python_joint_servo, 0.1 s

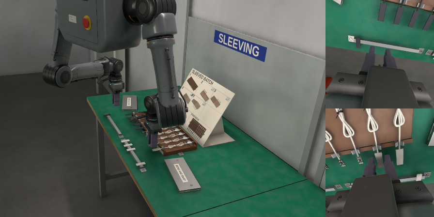R joints -4 19 -48 96 -42 -75 112, 221 -61 40, 0 0 -100, -34 -94 0, 23. L joints -26 -6 13 115 -13 -89 -21, 272 287 116, 0 0 -100, -34 -94 0, 23. Torso joints 638. Base. Camera -681 -1003 809, 65 64 -41, 71 -70 4
right.servo_j([-0.065, 0.337, -0.844, 1.674, -0.734, -1.312, 1.949])
right.gripper.move(0.023)
left.servo_j([-0.451, -0.108, 0.226, 2.013, -0.234, -1.548, -0.368])
left.gripper.move(0.023)
torso.move(0.638)
base.move(0.000, 0.000, 0.000)

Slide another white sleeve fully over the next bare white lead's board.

right.servo_j([-0.092, 0.327, -0.824, 1.712, -0.752, -1.348, 1.954])
right.gripper.move(0.030)
